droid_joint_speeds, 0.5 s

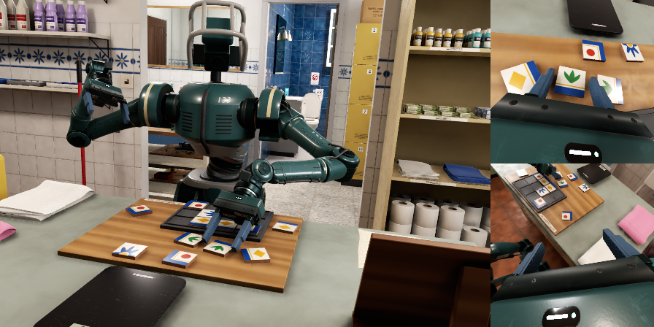R joints 10 64 44 144 -71 92 -11, 302 -255 251, 57 54 -62, 80 -52 29, 110. L joints 57 51 -65 103 -145 48 46, 612 209 32, 79 -21 -58, -25 -97 1, 66. Torso joints 341. Base. Camera 1425 441 413, -95 -22 -23, -23 97 5

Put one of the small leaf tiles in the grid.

[0.00, 0.00, 0.00, 0.00, 0.00, 0.00, 0.00, 0.00, 0.00, 0.00, 0.00, 0.00, 0.00, 0.00, 0.00, 0.57, 0.000, 0.000, 0.000, 0.000]
